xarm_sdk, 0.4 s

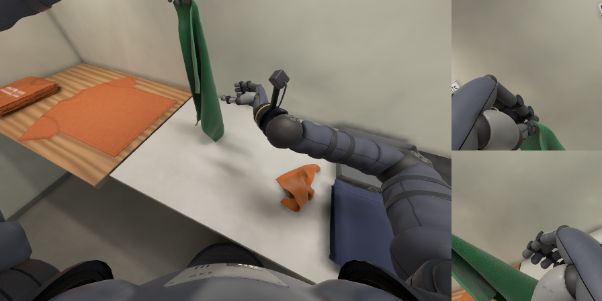R 551 -21 317, 54 82 -19, 83 -55 0, 60, tips 15 9 124, 21 84 125, 4 84 125, -12 85 122, -27 86 110. L 667 97 507, 58 -19 -79, -81 -9 -58, 0, tips 14 -47 123, 22 -57 127, 5 -48 122, -12 -47 121, -28 -49 109. Base. Head 0 52. Camera 126 -1 568, 62 0 -78, 0 -100 0
right.set_servo_cartesian([551.4, -21.0, 316.7, -178.6, -79.0, 55.2])
right.set_gripper_position(528)
right.move_thumb(14.7, 9.5, 124.4)
right.move_index(21.0, 84.0, 125.3)
right.move_middle(4.0, 84.2, 125.3)
right.move_ring(-12.4, 84.7, 121.5)
right.move_little(-27.3, 86.1, 109.5)
left.set_servo_cartesian([666.9, 97.4, 507.2, -143.8, -11.9, -92.4])
left.set_gripper_position(0)
left.move_thumb(14.5, -47.2, 123.0)
left.move_index(22.1, -56.5, 127.2)
left.move_middle(4.7, -47.7, 122.0)
left.move_ring(-12.4, -47.3, 121.3)
left.move_little(-27.6, -48.8, 109.4)
base.move(0.0, 0.0, 0.0)
head.move(0.0, 51.6)

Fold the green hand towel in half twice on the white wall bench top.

right.set_servo_cartesian([543.6, 24.2, 325.6, -179.0, -75.6, 51.1])
right.set_gripper_position(511)
right.move_thumb(14.7, 11.3, 124.4)
right.move_index(21.0, 83.5, 125.3)
right.move_middle(4.0, 83.6, 125.3)
right.move_ring(-12.4, 83.7, 121.5)
right.move_little(-27.3, 85.1, 109.5)
left.set_servo_cartesian([667.1, 98.7, 507.3, -143.9, -12.0, -92.4])
left.move_thumb(19.9, -78.2, 104.7)
left.move_index(19.1, -31.2, 115.6)
left.move_middle(4.9, -44.7, 120.7)
left.move_ring(-12.4, -48.0, 122.1)
left.move_little(-27.6, -49.2, 108.6)
